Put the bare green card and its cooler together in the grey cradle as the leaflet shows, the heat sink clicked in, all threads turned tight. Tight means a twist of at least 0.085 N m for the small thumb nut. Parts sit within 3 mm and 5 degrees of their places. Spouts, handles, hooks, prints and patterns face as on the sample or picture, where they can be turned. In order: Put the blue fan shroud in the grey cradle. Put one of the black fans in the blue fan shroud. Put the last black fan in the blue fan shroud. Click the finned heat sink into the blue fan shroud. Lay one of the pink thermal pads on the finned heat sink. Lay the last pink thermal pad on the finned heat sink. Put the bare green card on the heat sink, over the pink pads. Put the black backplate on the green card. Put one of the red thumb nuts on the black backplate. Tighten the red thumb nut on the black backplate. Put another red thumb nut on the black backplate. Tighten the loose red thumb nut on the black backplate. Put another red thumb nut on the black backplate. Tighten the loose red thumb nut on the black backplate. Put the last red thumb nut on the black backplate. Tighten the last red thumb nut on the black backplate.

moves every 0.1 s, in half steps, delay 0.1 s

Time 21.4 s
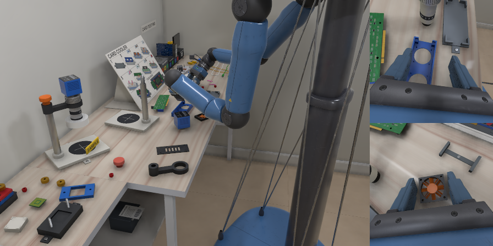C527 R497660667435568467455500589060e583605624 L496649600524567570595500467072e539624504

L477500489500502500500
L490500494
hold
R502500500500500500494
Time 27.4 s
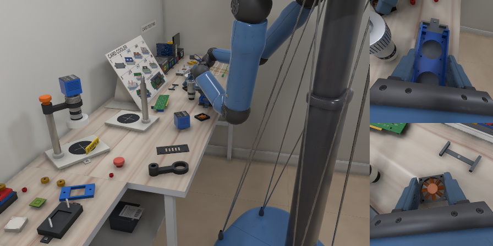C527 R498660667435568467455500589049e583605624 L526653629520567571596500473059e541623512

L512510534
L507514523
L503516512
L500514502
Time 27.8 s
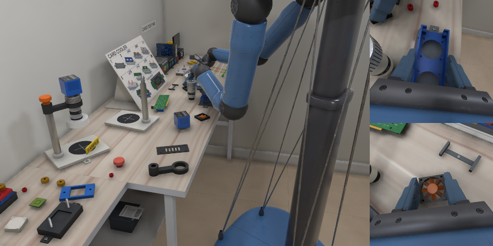C527 R498660667435568467455500589049e583605624 L528656634520567571596500473059e540622516

L500512500
L500510498
L500506500
hold
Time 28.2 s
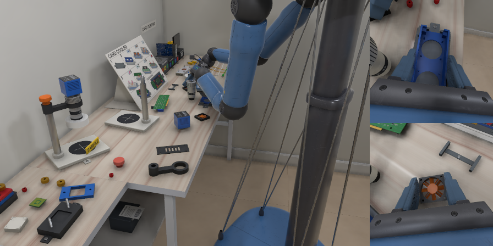C527 R498660667435568467455500589049e583605624 L528658634520567571596500473059e540622516

hold
hold
L500500500500500500511
hold
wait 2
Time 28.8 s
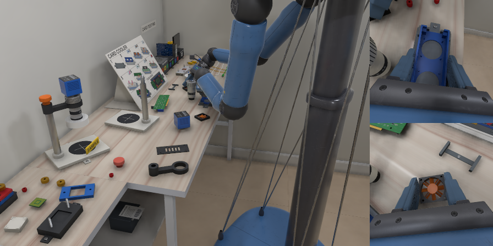C527 R498660667435568467455500589049e583605624 L528659634520567571596500473070e540622516

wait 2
R500496500 L500496500
R500488500 L500490500
R500478498 L500480500
R502468498500502500500 L502472498
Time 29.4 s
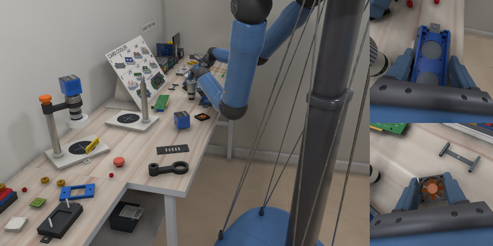C527 R498658667435568467455500589049e583606623 L527656634520567571596500473070e540622516

R505464495500506500500 L503466495
R513466487500510498500 L504460491
R523474476501516496500 L507462478
R534484468501524496500 L512472461
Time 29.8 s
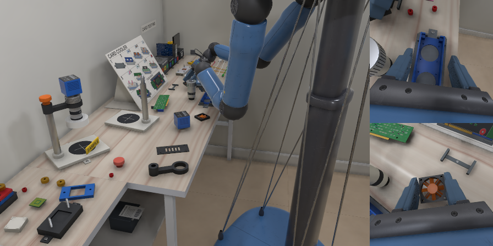C527 R500652665434569471460500592049e588611616 L528649633520567571596500473070e540623515

R540494460501530496500 L515482449
R545500455501534496500 L518490443
R547500455502536498500 L517496447
R548500457502536500500 L512500462
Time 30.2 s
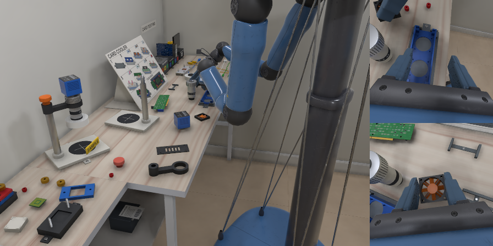C527 R509651656432572489484500599049e600621599 L532646621520567571596500473070e544624504

R548502457500536502500 L508500480
R548502457501536504500
R544500459501534504500
R539500463499528506500
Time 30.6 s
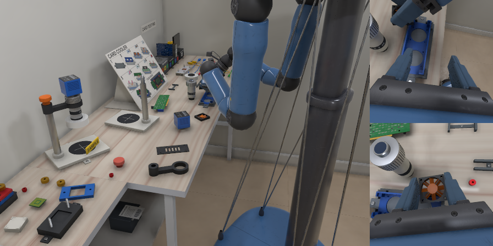C527 R521651646430571511515499599049e614624581 L533646618520567571596500473070e545624501

R530500471499522506500
R520500481501514504500
R510500492500508502500
R503500497
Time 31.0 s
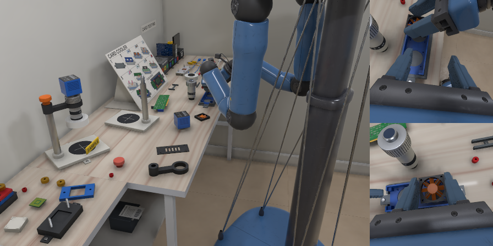C527 R526651641430568519526500596049e622624573 L533646617520567571596500473070e545624501

hold
hold
hold
R500502500
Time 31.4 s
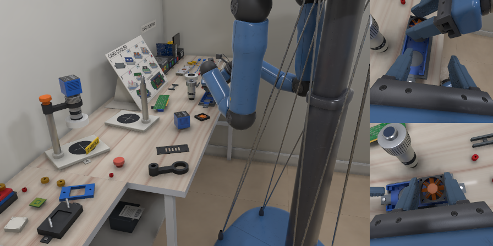C527 R526651641430568520527500596049e622624572 L533646618520567571596500473070e545624501

R500506500
R500510500
R500512500
R500514500
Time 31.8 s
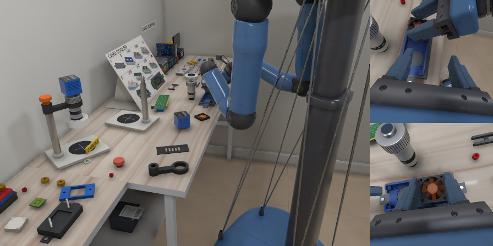C527 R526653641430568520527500596049e622624572 L533646618520567571596500473070e545624501

R500516500
R500516500
R500516500
R500514500
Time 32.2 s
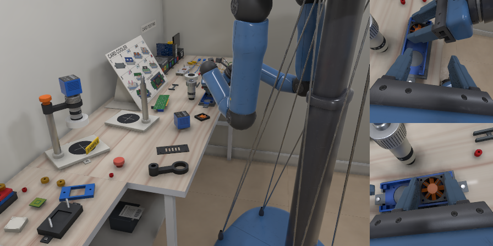C527 R526656641430568520527500596049e622624572 L533646618520567571596500473070e545624501

R500510500
R500508500
hold
hold
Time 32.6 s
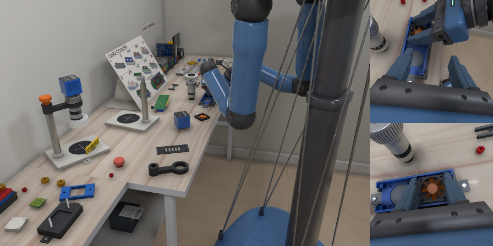C527 R526658641430568520527500596049e622624572 L533646618520567571596500473070e545624501

R500502500500498500510
R500500500500498500506
R500500500500500500500
hold
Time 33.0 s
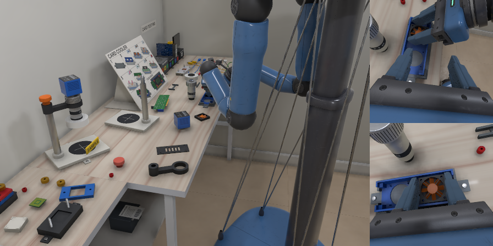C527 R526658641429568519526500596049e622624572 L533646618520567571596500473070e545624501

hold
hold
L498498500
R500494500 L492492502
R500486500 L484482503500498500500
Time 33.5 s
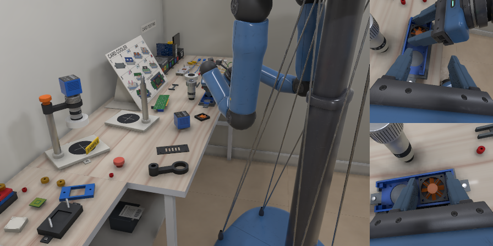C527 R526658641429568519526500596055e622624572 L532645618520567571596500473070e544624502

R500474500 L473468508500494500500
R500466498500500500505 L460456513498492500500
R498462492500496498500 L450444515498492500500
R496462482499492496500 L442436517500490500500
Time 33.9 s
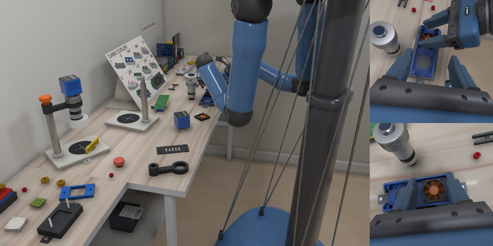C527 R526650640430569518524500597055e622624573 L522634621515567572598500479070e542624508

R495472466501488496500 L440434517500488500500
R491484451501482494500 L440432517500488500500
R488496435500474492500 L440432517500490500500
R487502423500468492500 L441434519500490500500
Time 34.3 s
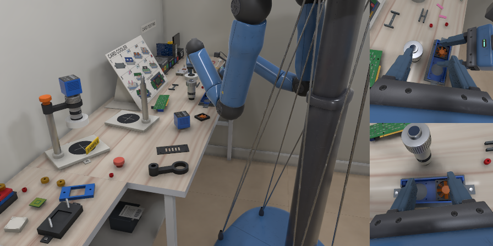C527 R524647630431572509512498599060e622624573 L510621624510567573599500486070e535621519

R486506419500466492500 L447442518500490500500
R486508419499466494500 L456450514500492500500
R486506419497466497500 L469464509500494502500
R486504419497466497500 L480476504500496502500
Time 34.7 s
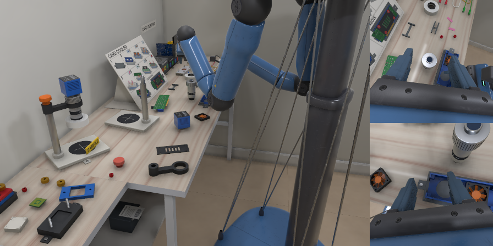C527 R521649612435575491486499599060e624624573 L501610627505568574600500493070e529617528

R486504419498466498500 L490488502
R486506419498464500500 L498496500
R486506419498464502500
R486504419497466505500
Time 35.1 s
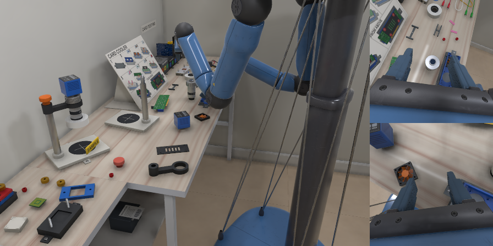C527 R518650594440575474460499592060e623624575 L499608628505567574600500493070e528617529

R488502429495470505500
R491502441497476505500
R492502457497482505500
R496500472498488502500
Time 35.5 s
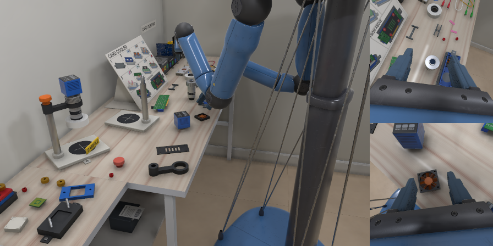C527 R516651580443572461443500582060e622624576 L499608627505567574600500493070e528617529

R499500488
R500500498
R500500500498500500500
hold
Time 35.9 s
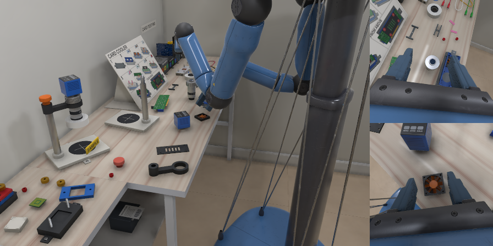C527 R515651579444572459441500581060e622624576 L499608628505567574600500493070e528617529

hold
R498506498
R495514495
R490524494
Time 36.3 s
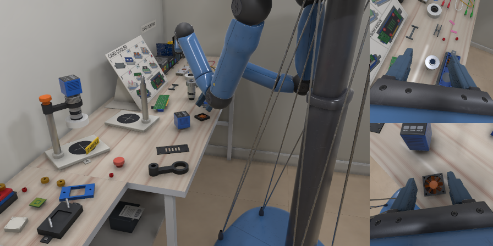C527 R515652578444572459441500581060e622624576 L499608628505567574600500493070e528617528

R488532492
R490532492
R492528493
R495520497
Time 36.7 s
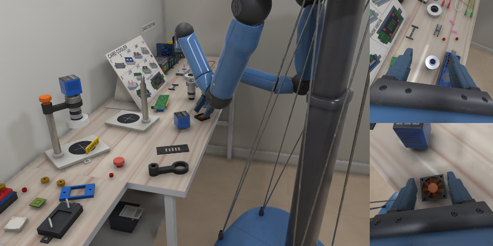C527 R512659577444572459441500581060e621624577 L499609628505567574600500493070e528617529

R500510498
hold
R500500500
R500498500500500500483
hold
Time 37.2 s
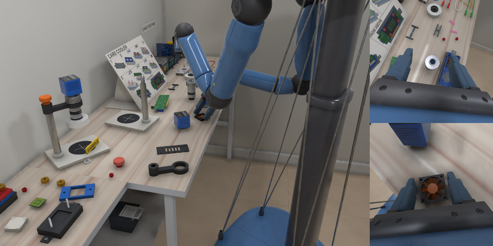C527 R512661576444572459441500581060e621624577 L499608628505567574600500493070e528617529

R500500500
hold
hold
hold
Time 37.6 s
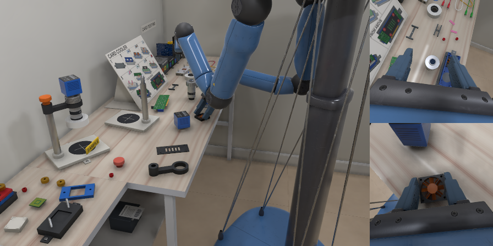C527 R512661576444572459441500581049e621624577 L499608628505567574600500493070e528617529

hold
R500500500500500500494
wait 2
R500492500
R500484500
R500474502
R501466504500502500500
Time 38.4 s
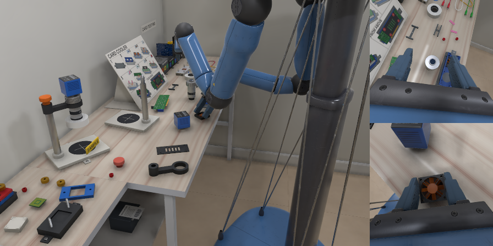C527 R512657577444572459441500581049e621624577 L499609628505567574600500493070e528617529

R503464514502508498500
R506468525503514495500
R509480541503522495500
R510492555503530493500
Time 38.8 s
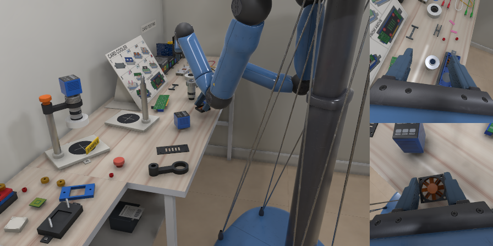C527 R513651582442574466450500587049e621624577 L499608627505567574600500493070e528617529

R512498563503534493500
R512500565503536495500
R513502567503536497500
R513502567502536500500
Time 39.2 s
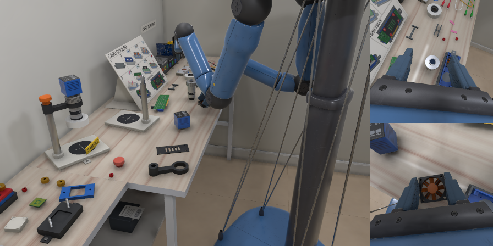C527 R516651597438577484475500597049e624624575 L499608628505567574600500493070e528617529

R513500567502538502500
R515500566502538502500
R515500566501536504500
R512500565501536506500
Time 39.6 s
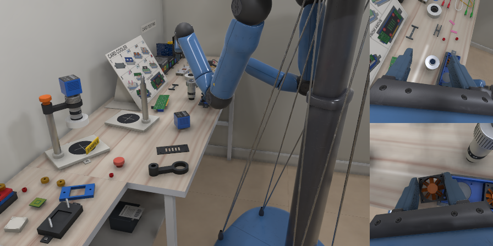C527 R519651612435576503504500600049e626624573 L499608628505567574600500493070e528617529

R511500559501532506500
R511498549501526506500
R508498535501520506500
R505500521501512504500
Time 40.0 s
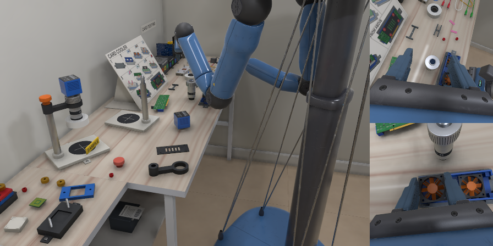C527 R521651623433572517524500597049e627624572 L499609628505567574600500493070e528617529

R502500510500506502500
hold
R500500500
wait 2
R500502500
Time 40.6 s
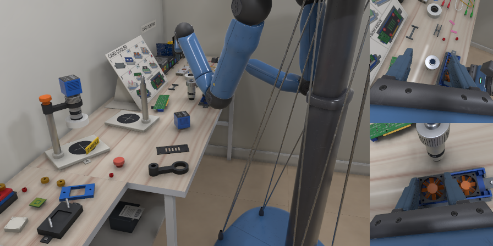C527 R522651624433572519527500596049e627624571 L499608628505567574600500493070e528617529

R500504500
R500508500
R500512500
R500514500
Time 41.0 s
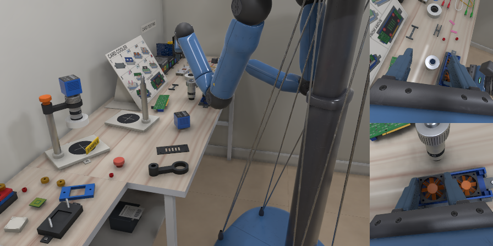C527 R521652624433572518527500596049e627624571 L499608628505567574600500493070e528617529

R500516500
R500518500
R500516500
R500512500
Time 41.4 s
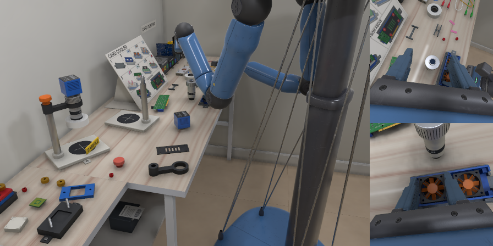C527 R521656624433572518527500596049e628623571 L499608628505567574600500493070e528617529

R500510500
R500508500
R502506500
hold
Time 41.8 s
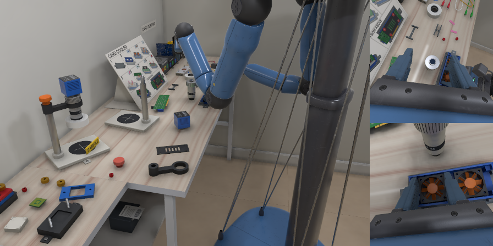C527 R521658624433572518527500596049e628623571 L499608628505567574600500493070e528617529

hold
hold
R500500500500500500510
R500500500500500500506
hold
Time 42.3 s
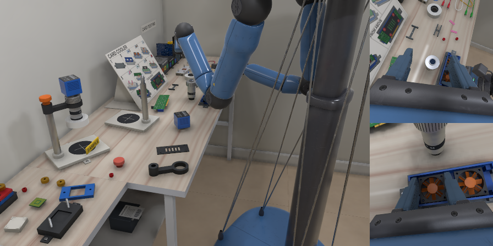C527 R522659624433572518527500596056e628623571 L499609628505567574600500493070e528617528

hold
R500496500
R500490500
R500478500
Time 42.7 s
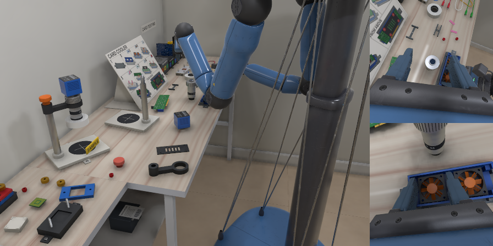C527 R522657624433572518527500596055e628623571 L499608628505567574600500493070e528617529

R500466500
R500460500
R500460500
R500466500
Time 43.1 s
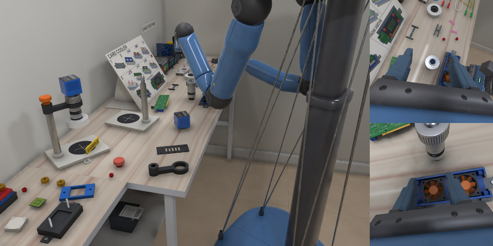C527 R522649624433572518527500596055e627624572 L499608628505567574600500493070e528617529

R498476500
R498486500
R500494500
hold
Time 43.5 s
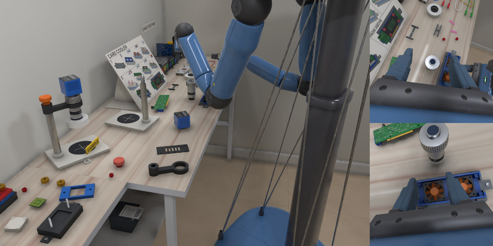C527 R521646625433572518527500596055e626624572 L499609628505567574600500493070e528617529

hold
hold
B501498499
B505492496
R500500500 B511483492
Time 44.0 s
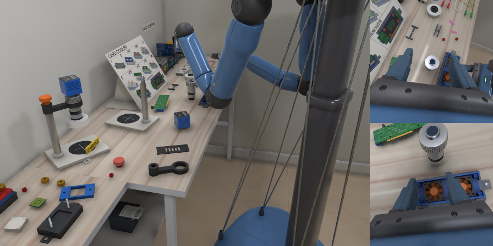C527 R522646626433572519527500596055e627624574 L500608629505567574600500493070e528617530

B517474488
B522467484
B527460480
B530454477
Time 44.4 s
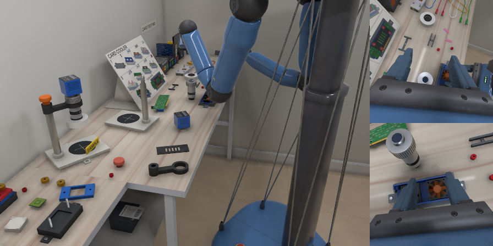C527 R529646646434572522532500595055e631624589 L507608650509567573599500488070e531617550

B532449476
B533447475
B535445473
B535445472
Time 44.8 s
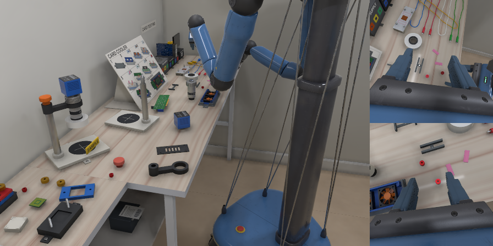C527 R544646679436572527539500592055e641624613 L522608685514567573598500480070e538617583

B534446473
B533449475
B531452477
B528458479
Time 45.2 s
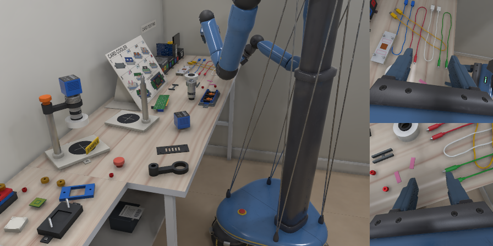C527 R560646710438572532546500589055e652624637 L540609718520568571596500472070e547617615

B523464482
B519471486
B514479490
B509488493
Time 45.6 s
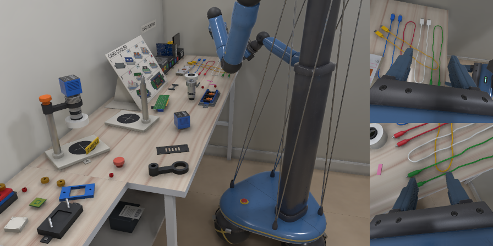C527 R571646728440572535550501586055e659624650 L551609737523568570595501468070e553617633

hold
hold
hold
hold
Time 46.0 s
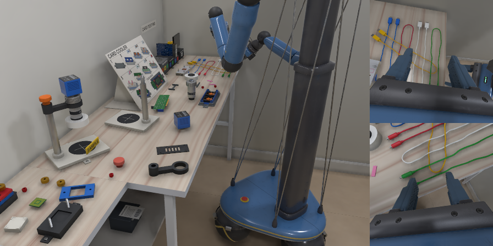C527 R572646728440572535551500586055e660624651 L551608737524567570595500468070e554617634

hold
hold
hold
hold
